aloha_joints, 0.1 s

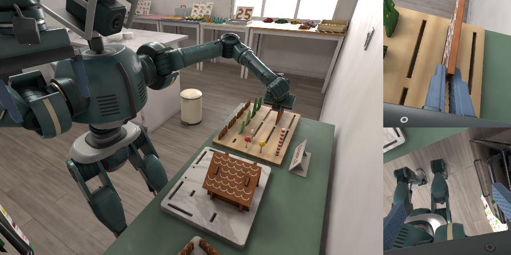R joints 157 56 -106 112 -39 112 -118, 270 -239 393, 0 0 -100, 0 -100 0, 110. L joints 111 62 -127 90 62 -97 125, 455 545 107, -9 70 -71, 99 13 0, 6. Torso joints 365. Base. Camera 700 -355 573, -53 64 -55, 77 64 -1
[1.933, 1.084, -2.213, 1.577, 1.087, -1.693, 2.180, 0.06, 2.740, 0.969, -1.851, 1.961, -0.684, 1.955, -2.061, 1.00, 0.365, 0.000, 0.000, 0.000]

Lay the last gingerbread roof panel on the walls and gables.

[1.996, 1.086, -2.177, 1.622, 1.102, -1.788, 2.150, 0.00, 2.740, 0.970, -1.851, 1.962, -0.684, 1.955, -2.061, 1.00, 0.365, 0.000, 0.000, 0.000]
